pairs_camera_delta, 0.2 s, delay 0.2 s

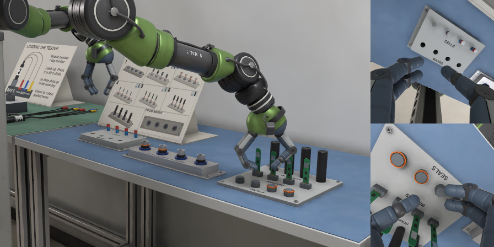R 182 107 1198, -2 98 20, -100 -1 -6, 32, tips 0 -25 130, 12 24 131, -12 24 131. L -271 -107 1643, -2 98 19, 95 8 -29, 26, tips 0 22 145, 12 -21 147, -12 -21 147. Base. Camera 388, 2 -98 -20

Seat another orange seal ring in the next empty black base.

R: position x=+17 y=+16 z=-14 rotation rx=-0.3 ry=+0.1 rz=-0.3 grip=-1 thumb thumb_x=+0 thumb_y=+1 thumb_z=+0 index index_x=+0 index_y=+0 index_z=+0 middle middle_x=+0 middle_y=+0 middle_z=+0 | L: position x=+0 y=+0 z=+0 grip=+1 thumb thumb_x=+0 thumb_y=+0 thumb_z=+0 index index_x=+0 index_y=+0 index_z=+0 middle middle_x=+0 middle_y=+0 middle_z=+0 | base forward=+0 left=+0 turn_left=+0.0
